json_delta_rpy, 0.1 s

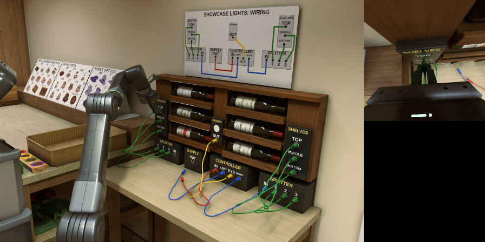R 696 372 1050, 53 0 -85, 0 -100 0, 12. Base. Camera -347 -797 1414, 70 66 -26, 69 -72 1

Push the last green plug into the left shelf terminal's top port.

{"arm": {"position": {"x": 2.5, "y": 0.0, "z": -0.1}, "grip": 0.00}}
